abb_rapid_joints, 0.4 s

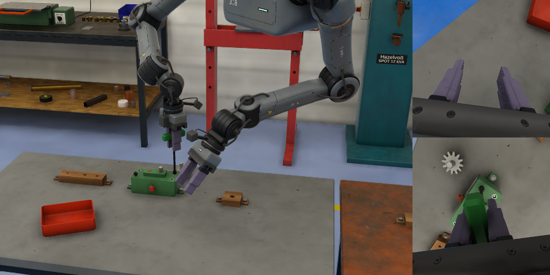R joints 28 51 -78 117 -66 -49 141, 225 -209 166, 0 0 -100, 2 100 0, 22. L joints -31 -8 -25 107 24 -38 158, 354 57 179, 62 -12 -78, -18 -98 0, 52. Torso joints 749. Base. Camera 1126 1268 971, -52 -75 -41, -82 57 0
T_ROB_R: MoveAbsJ [27.7,50.7,-78.2,116.6,-66.0,-49.5,141.4], vmax, fine, tool0;
T_ROB_R: g_MoveTo 21.6;
T_ROB_L: MoveAbsJ [-30.6,-8.3,-24.6,107.3,24.5,-37.5,158.2], vmax, fine, tool0;
T_ROB_L: g_MoveTo 51.9;
Set_torso [748.6];
Set_base [0.0,0.0,0.0];

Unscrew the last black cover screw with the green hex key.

T_ROB_R: MoveAbsJ [25.9,50.3,-76.3,115.8,-65.9,-50.1,151.5], vmax, fine, tool0;
T_ROB_R: g_MoveTo 0.4;
